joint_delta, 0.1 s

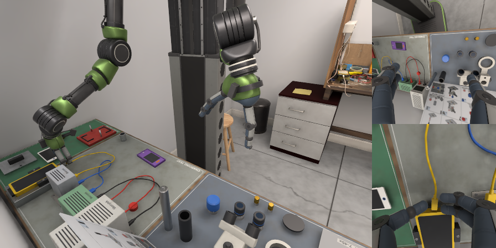R joints 11 6 61 -42 -74 -74, 434 -364 44, -1 0 -100, 22 98 0, 20, tips 0 -19 128, 12 18 130, -12 18 130. L joints 15 -19 131 -18 -97 -127, 330 280 299, -5 -30 -95, 31 90 -30, 126, tips 0 75 145, 12 -74 147, -12 -74 147. Torso joints 824. Base. Camera 797 415 569, -77 -42 -48, -45 89 -5

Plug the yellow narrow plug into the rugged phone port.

R500521440491530529501t500500501i500500501m500500501 B500500500
